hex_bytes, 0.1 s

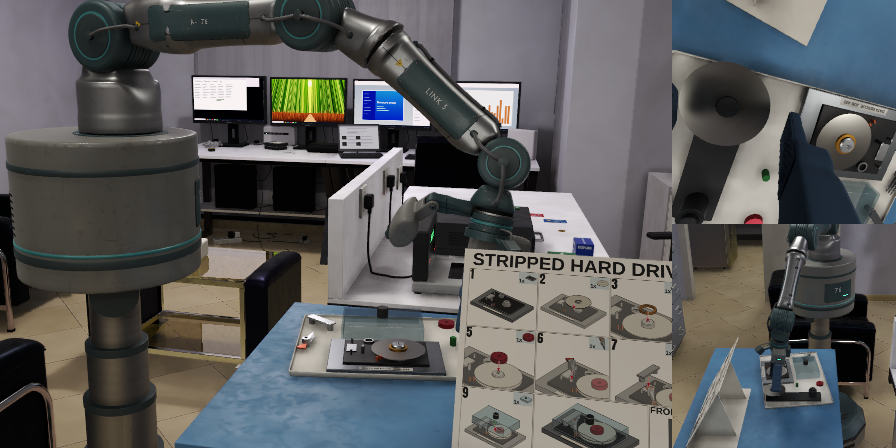R 201 380 996, -19 97 -12, -98 -18 9, 85. Base. Camera 450, 0 22 98, 100 -1 0

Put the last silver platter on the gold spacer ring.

8107F58008098097F30E1800800800
